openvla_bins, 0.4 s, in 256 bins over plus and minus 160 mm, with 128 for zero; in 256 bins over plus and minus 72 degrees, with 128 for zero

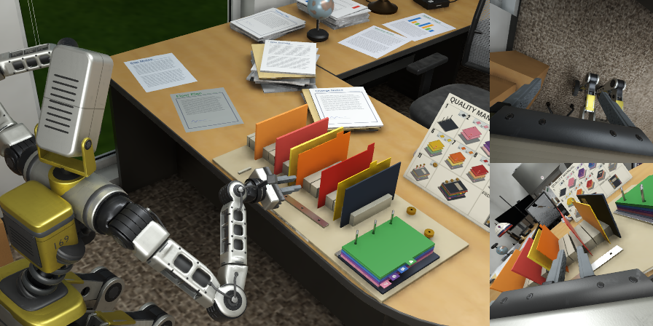R 139 59 1797, 82 -11 56, 40 81 -42, 22. L -527 -165 1989, -2 81 59, 76 40 -51, 110. Base. Camera 1972, 2 -81 -59

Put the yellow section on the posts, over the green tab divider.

109 103 161 115 137 103 50 128 128 128 128 128 128 255 128 128 128
